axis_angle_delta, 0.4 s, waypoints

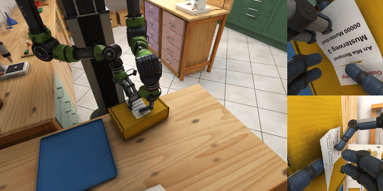R 412 72 892, 88 14 -45, 44 8 89, 22, tips 0 -21 146, 12 18 146, -12 18 147. L 479 66 881, -21 -48 -85, 35 78 -52, 32, tips 0 23 144, 12 -26 146, -12 -26 146. Base. Camera 932 -65 1407, -68 25 -69, 39 92 -5

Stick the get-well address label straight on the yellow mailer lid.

right position: -1.6 -0.3 0.0; rotation: 0.07 0.98 -0.19 0.2; gripper: 1.8; thumb: 0.0 0.4 0.0; index: 0.0 0.0 0.0; middle: 0.0 0.0 0.0
left position: -0.2 -0.2 -0.5; rotation: -0.59 0.80 -0.13 0.6; gripper: 4.6; thumb: 0.0 1.5 0.3; index: 0.0 0.0 0.0; middle: 0.0 0.0 0.0
base: 0.0 0.0 0.0
